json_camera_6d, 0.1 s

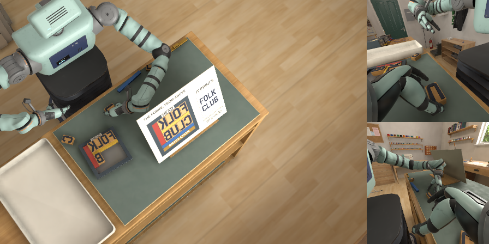R -548 -73 1761, 2 -43 90, 99 10 3, 41, tips 13 2 104, 12 76 105, 5 37 62. L -345 -64 1880, -42 -16 89, 76 -60 26, 43, tips 13 -1 104, 13 -76 106, 5 -37 62. Base. Camera 1814, 6 -34 -94
{"right": {"position": [-0.548, -0.073, 1.761], "rotation": [0.105, -0.899, -0.426, 0.994, 0.104, 0.026], "gripper": 0.041, "thumb": [0.013, 0.002, 0.104], "index": [0.012, 0.076, 0.105], "middle": [0.005, 0.037, 0.062]}, "left": {"position": [-0.345, -0.064, 1.880], "rotation": [-0.493, -0.786, -0.374, 0.760, -0.598, 0.256], "gripper": 0.043, "thumb": [0.013, -0.001, 0.104], "index": [0.013, -0.076, 0.106], "middle": [0.005, -0.037, 0.062]}, "base": [0.000, 0.000, 0.000]}

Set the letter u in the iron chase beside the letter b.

{"right": {"position": [-0.548, -0.073, 1.761], "rotation": [0.105, -0.899, -0.426, 0.994, 0.104, 0.026], "gripper": 0.041, "thumb": [0.013, 0.002, 0.104], "index": [0.012, 0.076, 0.105], "middle": [0.005, 0.037, 0.062]}, "left": {"position": [-0.348, -0.063, 1.891], "rotation": [-0.495, -0.784, -0.375, 0.757, -0.601, 0.256], "gripper": 0.043, "thumb": [0.013, -0.002, 0.104], "index": [0.013, -0.076, 0.106], "middle": [0.005, -0.037, 0.062]}, "base": [0.000, 0.000, 0.000]}
